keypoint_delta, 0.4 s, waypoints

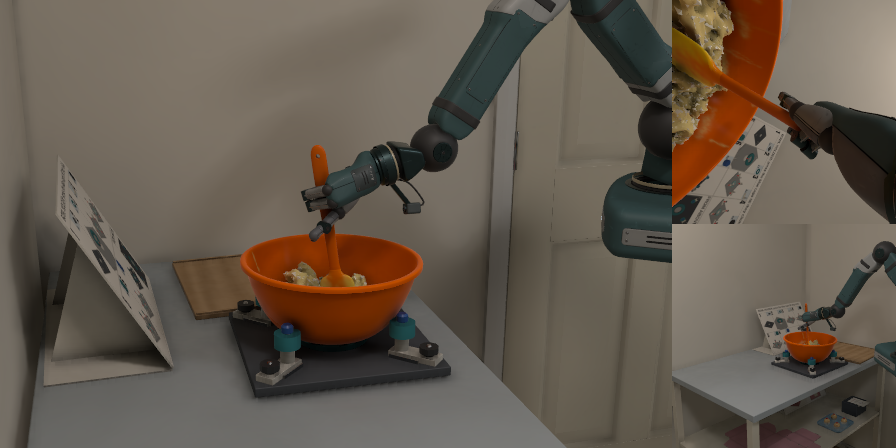R -65 365 1346, -87 34 35, -38 -2 -92, 0, tips 64 96 79, 23 46 56, 5 45 54. Base. Camera 606, 0 28 96, 100 0 0

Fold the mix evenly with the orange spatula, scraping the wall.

R501495575514497526509497528t500499501i500502499m500502498 B500500500
